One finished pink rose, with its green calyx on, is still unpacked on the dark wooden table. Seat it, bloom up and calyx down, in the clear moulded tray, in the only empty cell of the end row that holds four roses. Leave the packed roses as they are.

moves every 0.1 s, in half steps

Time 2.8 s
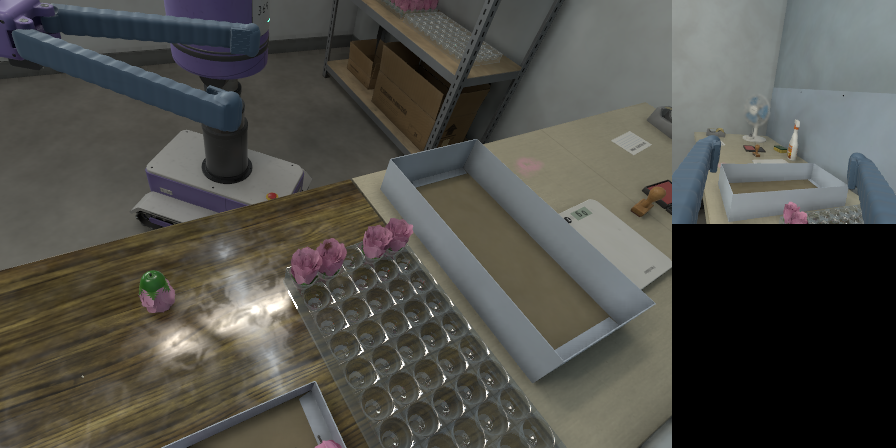C548 R482569382600507502502496400190e396470432

R500498500
R484506489501502504500
R460520471502504510491
R441532456505506517500
R429542448506508521485
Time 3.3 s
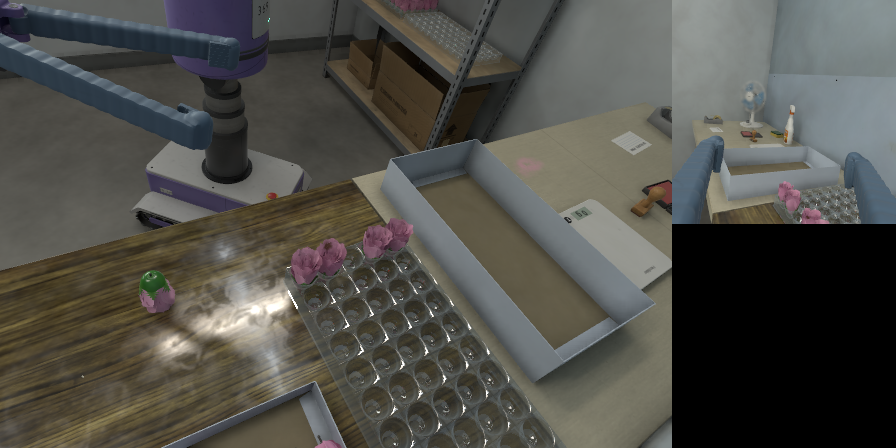C548 R474573377599514500500498400181e393470433

R429546446504510524500
R426550440505512526478
R428550442505514528500
R433554443505514530470
R435558443506516531500
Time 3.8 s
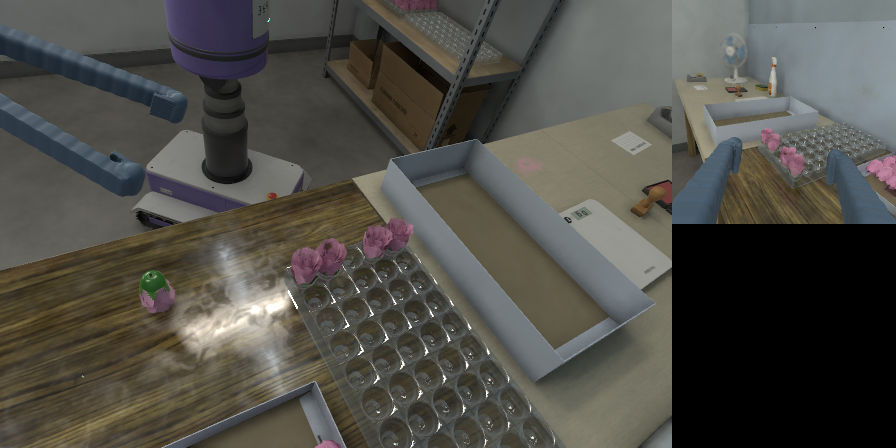C548 R452589360592539492490504401121e387471436

R439560444506518533470
R448560449506518533500
R459560455507518535482
R468562459507520535500
R479556465505520536500
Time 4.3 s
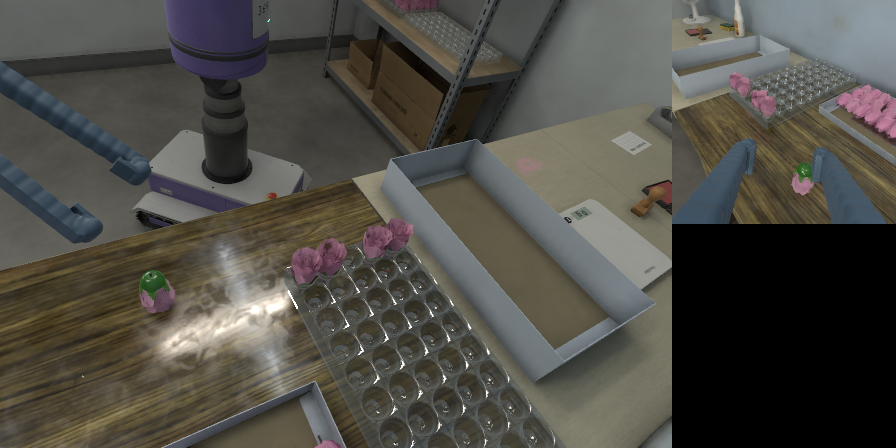C548 R440607347575564482472505404087e390465437

R489558472504520534500
R498554478504518532500
R504544487503516528500
R506530491502512522500
R505518495501508516500
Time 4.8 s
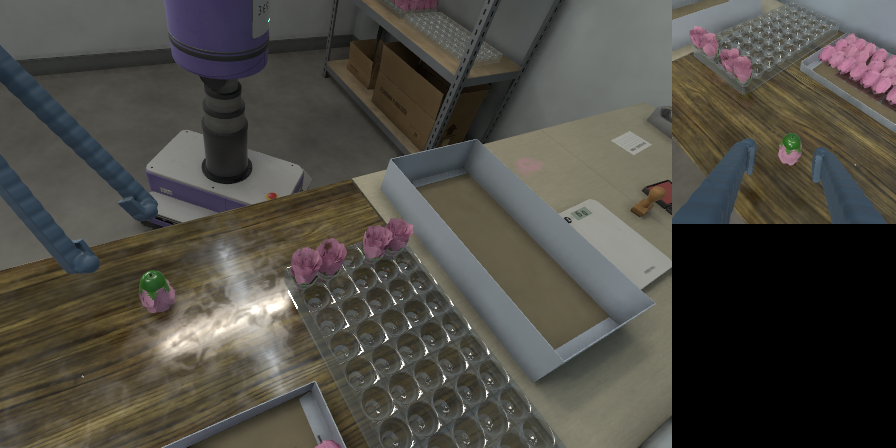C548 R440619342555580475459500409087e403456437

hold
hold
hold
R504502499
R514522489
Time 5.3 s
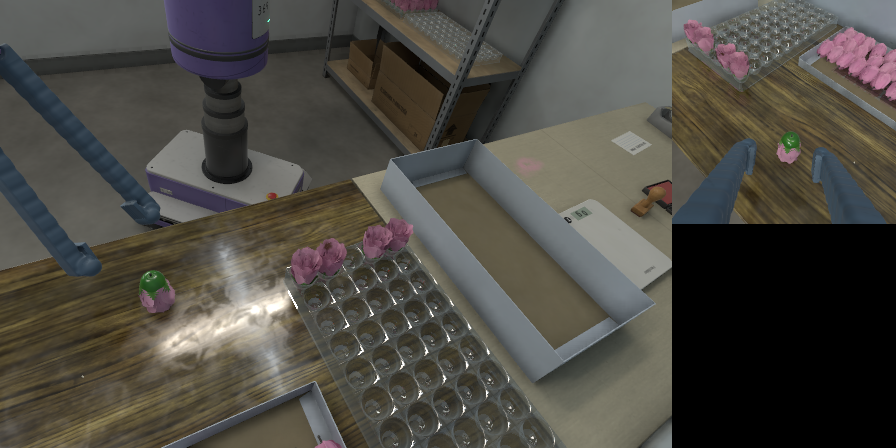C548 R441620342553581475458499409087e405454437

R525542479500500500495
R534554473
R536554475500500500481
R531548478
R525540483498502500496
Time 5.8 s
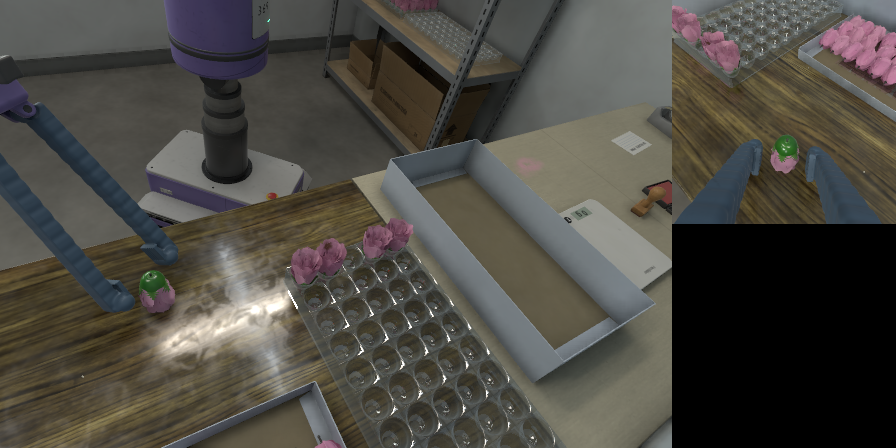C548 R449635335553581476458501409065e410467430

R519526490
R513518494
R508510497
hold
hold
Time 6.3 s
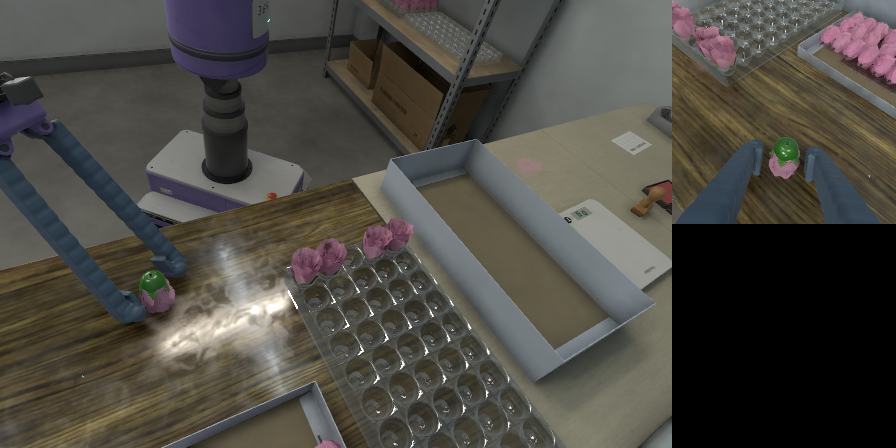C548 R452639334553581475458500409064e412470427

R498498500500500500474
hold
hold
hold
hold
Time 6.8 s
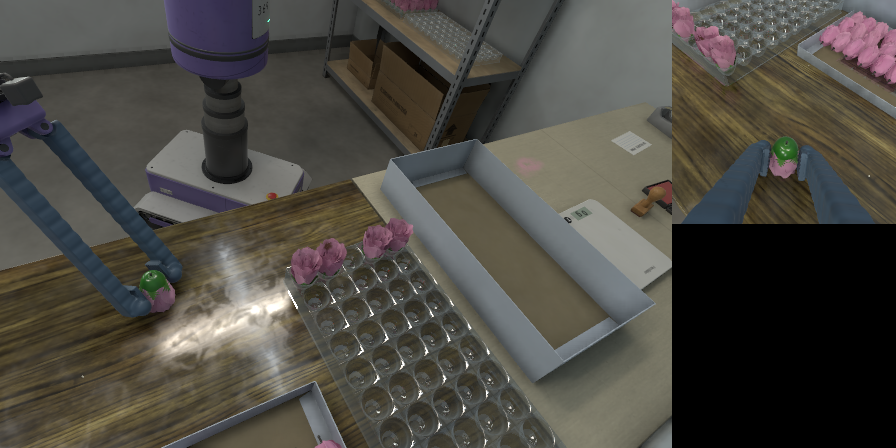C548 R451639334553581475458500409042e412471427

R500496500500500500496
hold
hold
hold
hold
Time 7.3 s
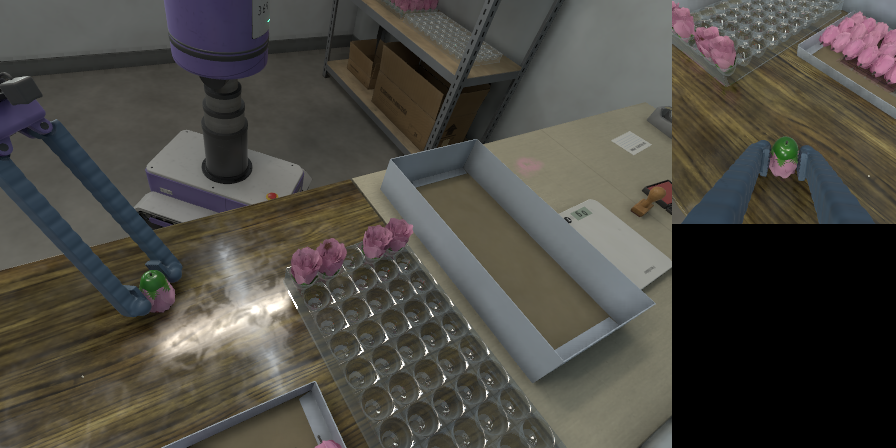C548 R451639334553581475458500409041e412470427

hold
R500496500
hold
hold
hold
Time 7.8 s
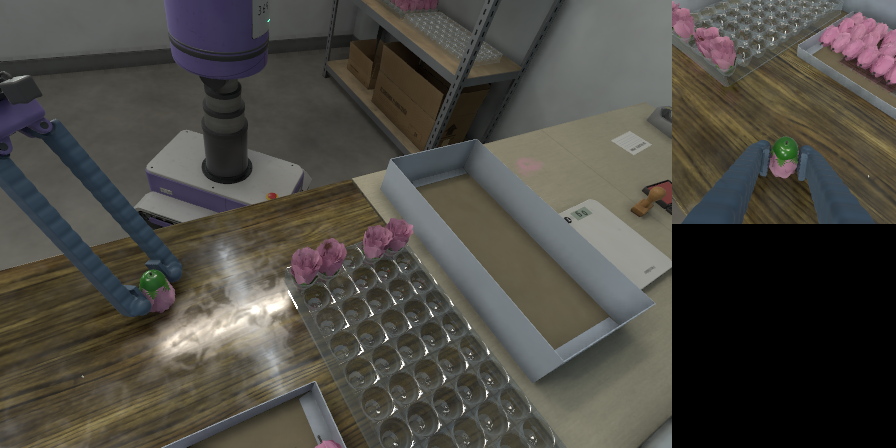C548 R451638334553581475458500409041e412470428

R500492500504496509500
R498486502510492521500
R500482502514492530500
R500482500512492534500
R500480500513490536500
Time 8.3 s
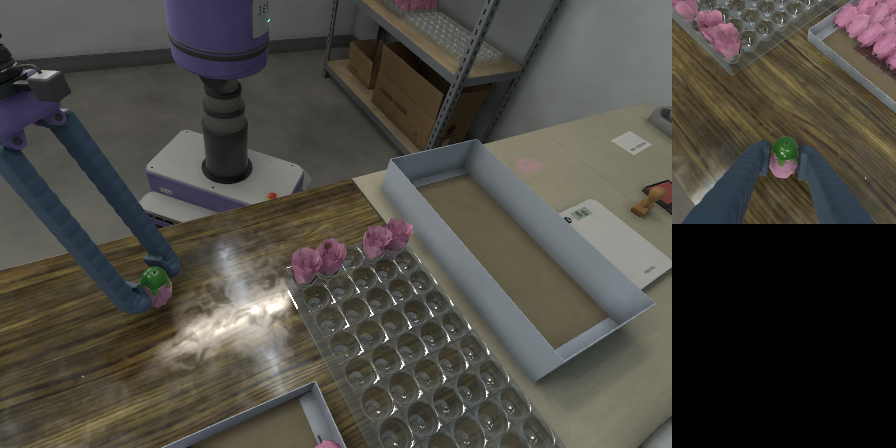C548 R451635334536593487464500407041e423466428

R500482500513490536500
R498484498511490539500
R498484500511488539500
R500486500509490537500
R500492500509490537500
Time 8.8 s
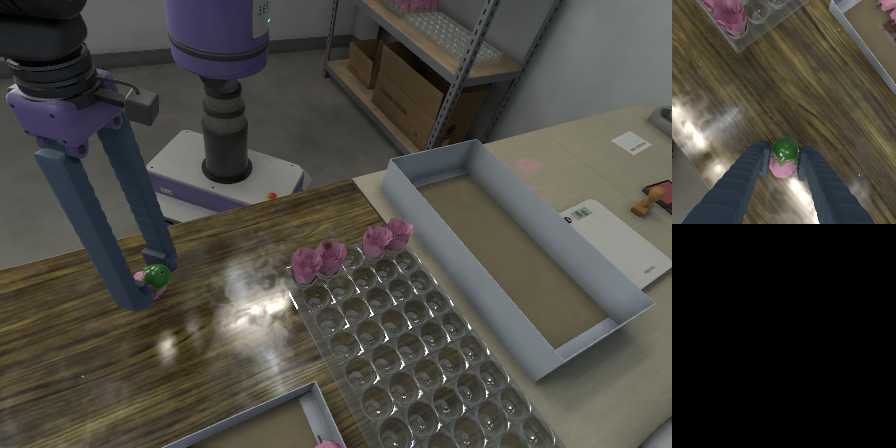C548 R451631334504600499473500404041e443467426

R498492500509490537500
R498494500507490537500
R500498500507490537500
R500498500505488540500
R498504500505488540500
